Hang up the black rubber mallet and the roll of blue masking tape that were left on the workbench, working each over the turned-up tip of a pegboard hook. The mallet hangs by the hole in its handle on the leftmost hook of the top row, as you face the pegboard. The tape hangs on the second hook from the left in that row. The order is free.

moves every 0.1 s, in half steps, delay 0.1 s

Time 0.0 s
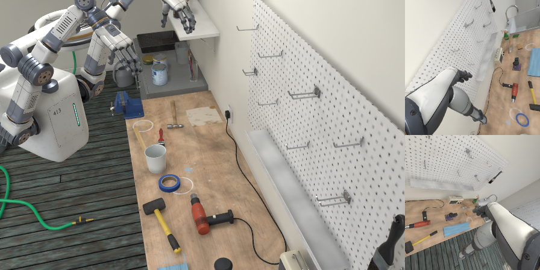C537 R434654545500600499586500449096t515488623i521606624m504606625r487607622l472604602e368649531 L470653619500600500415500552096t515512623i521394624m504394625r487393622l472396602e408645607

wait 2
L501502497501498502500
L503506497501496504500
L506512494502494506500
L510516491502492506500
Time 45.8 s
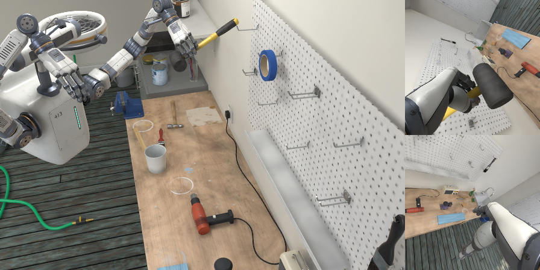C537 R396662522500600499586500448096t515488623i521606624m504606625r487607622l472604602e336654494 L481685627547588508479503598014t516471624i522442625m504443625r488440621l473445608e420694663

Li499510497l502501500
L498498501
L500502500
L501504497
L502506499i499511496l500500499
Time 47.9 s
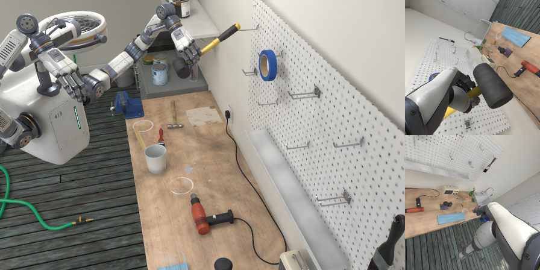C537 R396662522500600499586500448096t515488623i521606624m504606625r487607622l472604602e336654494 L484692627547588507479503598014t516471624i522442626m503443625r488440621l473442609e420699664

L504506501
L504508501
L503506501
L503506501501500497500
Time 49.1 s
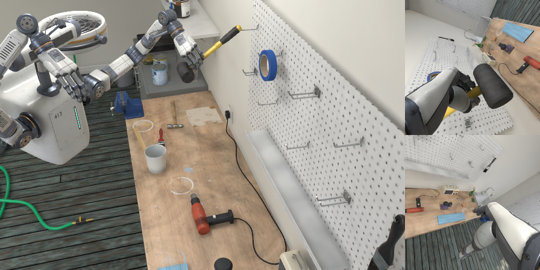C537 R396662522500600499586500448096t515488623i521606624m504606625r487607622l472604602e336654494 L488698628552585508479503598014t516471624i521442626m503443625r488440621l473443609e420704665

L504508501501500496500
L504506501501500496500
L503506501501500496500
L503506501501500496500
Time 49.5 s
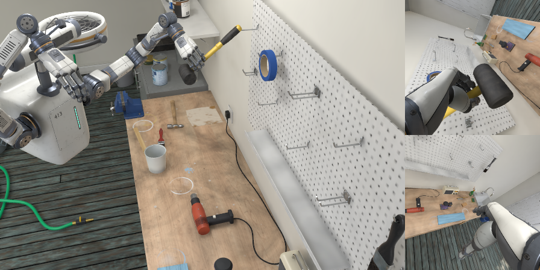C537 R396662522500600499586500448096t515488623i521606624m504606625r487607622l472604602e336654494 L489700629554584509479503598014t516471624i521442626m503443625r488440621l473443609e419706666

L504506501501500496500
L504506501501500496500
L504506501501500496500
L504506501501500496500
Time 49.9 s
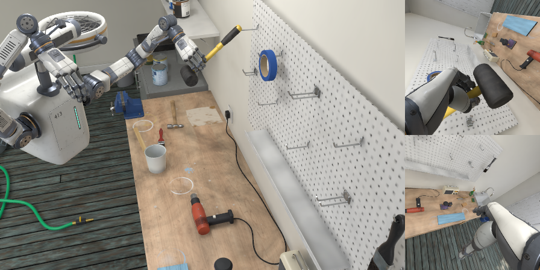C537 R396662522500600499586500448096t515488623i521606624m504606625r487607622l472604602e336654494 L491702629558581510480503598014t516471624i521442626m503443625r488440621l473443609e419708666

L504506501501500496500
L504506501501500496500
L504506501501500496500
L505506503501500496500
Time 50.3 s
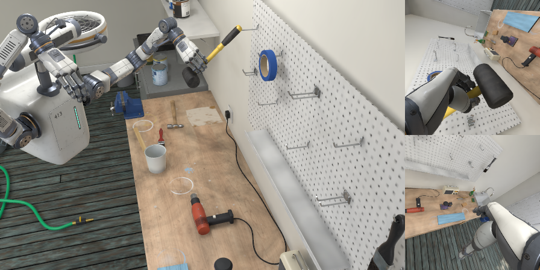C537 R396662522500600499586500448096t515488623i521606624m504606625r487607622l472604602e336654494 L492703629561579511480503598014t516471624i521442626m503443625r488440621l473443609e419711667

L505506503501500496500
L506506500501500496500t497479493l499502499
L506508500501500497500
L509510501501500497500
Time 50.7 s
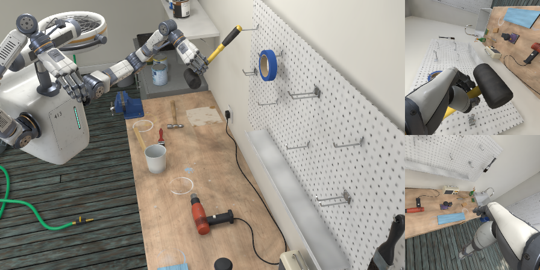C537 R395662522500600499586500448096t515488623i521606624m504606625r487607622l472604602e336654494 L493705630564576511480503598013t516471624i521442625m503443625r488440621l473443609e418713667

L500498500500500500500
hold
L503500501
hold
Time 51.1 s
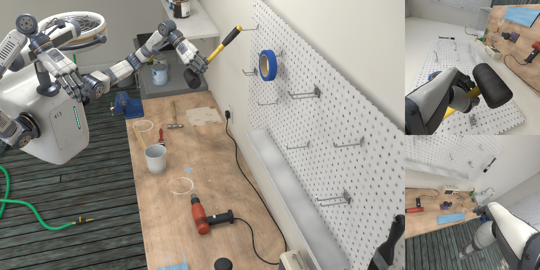C537 R396662522500600499586500448096t515488623i521606624m504606625r487607622l472604602e336654494 L493705630565575511480502598013t515470624i521442625m503444625r488441621l472443608e418713667

hold
hold
L503502501501500497500t499487496i499507497m501504498l501501500
Lt500497499i500502499m500501499l500501500
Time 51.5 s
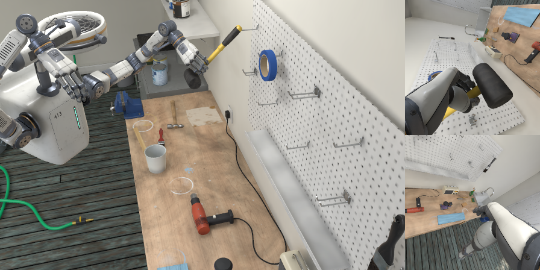C537 R395662522500600499586500448096t515488623i521606624m504606625r487607622l472604602e336654494 L493705630565575511480502598013t515470624i521442625m503444625r488441621l472443608e418713667

Lt500502500i500498500m500498500r500498500l500499500
Lt500503500i500496500m500496500r500496500l500498500
Lt499506500i500491500m500491500r500493500l499491500
Lt500516500i500482500m500485500r500489501l498480501
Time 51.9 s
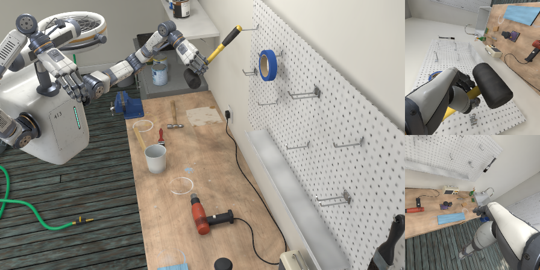C537 R395662522500600499586500448096t515488623i521606624m504606625r487607622l472604602e336654494 L493705630566574512480502598017t515473624i521440625m504442624r488439621l473442609e418714667

Lt500511500m500485500r500488501l500480500
L497500499t500505500m500489501r499489500l500487500
Ll501495500
hold
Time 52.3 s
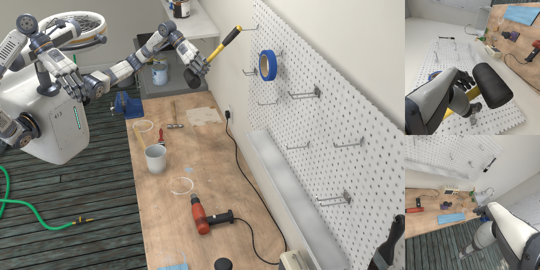C537 R396662522500600499586500448096t515488623i521606624m504606625r487607622l472604602e336654494 L494705630566574512480502598046t515485624i521423625m504425625r488425622l472421609e418714667

L498494501t500501500i500499500m500498500r500498500l500499500
L487480498l500499500
L476466497t500503500i500498500m500497500r500497500l500498500
L468460499l500498500
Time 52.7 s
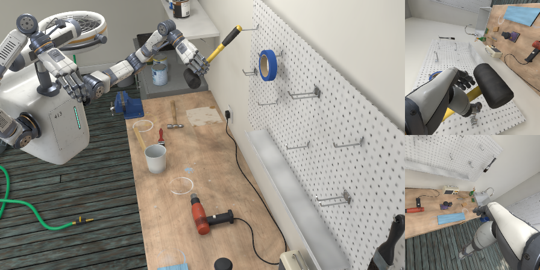C537 R396662522500600499586500448096t515488623i521606624m504606625r487607622l472604602e336654494 L492703630566575512480502598048t515484624i521422625m504422625r488422621l472419609e418713667

L462460506t500504500i500496500m500496500r500496500l500496500
L455466523
L446474540t500505500i500495500m501495500r500495500l500496500
L439482553
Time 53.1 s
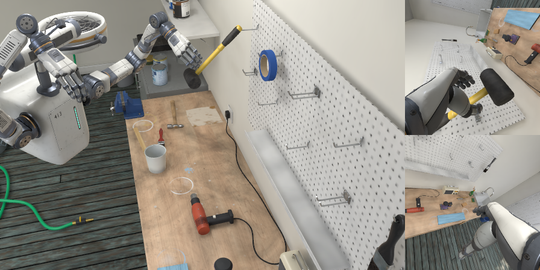C537 R396662521500600499586500448096t515488623i521606624m504606625r487607622l472604602e336654494 L484695631566574512480502598055t515488624i521418625m503418625r487418621l472415609e418711667

L437486560t500505500i500495500m500495500r500495500l501498500
L438488562
L442490556t500504500i500496500m500496500r500496500l501499500
L458492540l500498499e488498508
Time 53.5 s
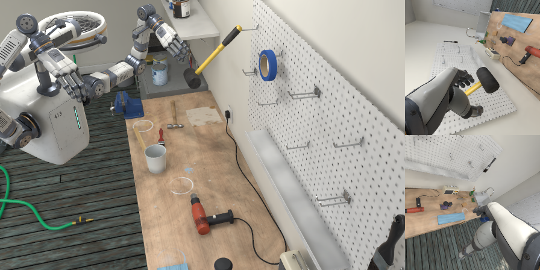C537 R395662522500600499586500448096t515488623i521606624m504606625r487607622l472604602e336654494 L471691643566574512480502598065t515493624i521413625m504413625r487413621l473412609e417715667

L475496527l499497499e481496512
L481496519l499497499e479496513
L488496510l500500501e486496509
L497498503l500500501
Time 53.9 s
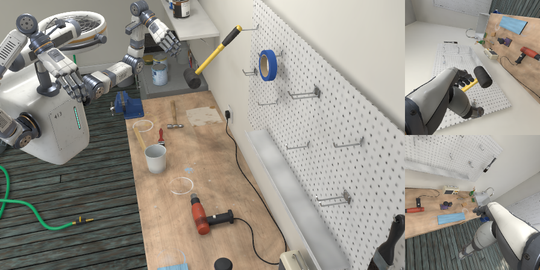C537 R396662522500600499586500449096t515488623i521606624m504606625r487607622l472604602e336654494 L463690650566574512480502598070t515496624i521411625m504411625r487410621l473409608e414715669

Ll500499500
Ll500499500
hold
hold
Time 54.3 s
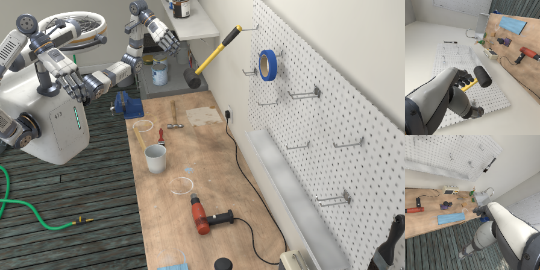C537 R396662522500600499586500448096t515488623i521606624m504606625r487607622l472604602e336654494 L463690651566574512480502598070t515496624i521411625m504411625r487410621l472408608e414715669

hold
L501500502
hold
hold
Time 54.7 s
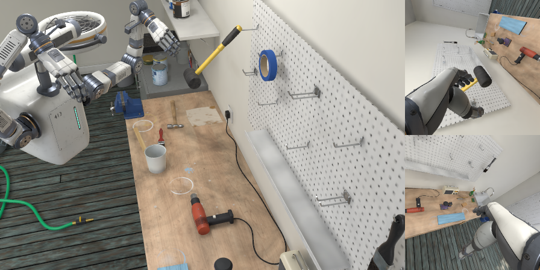C537 R396662522500600499586500448096t515488623i521606624m504606625r487607622l472604602e336654494 L463690651566574512480502598070t515496624i521411625m504411625r487410621l473410609e414715669

hold
hold
hold
hold
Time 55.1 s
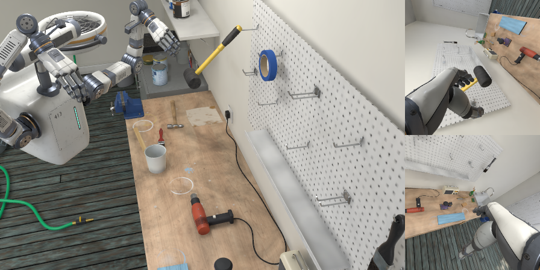C537 R396662522500600499586500448096t515488623i521606624m504606625r487607622l472604602e336654494 L463690651566574512480502598070t515496624i521411625m504411625r487410621l473410609e414715669

done
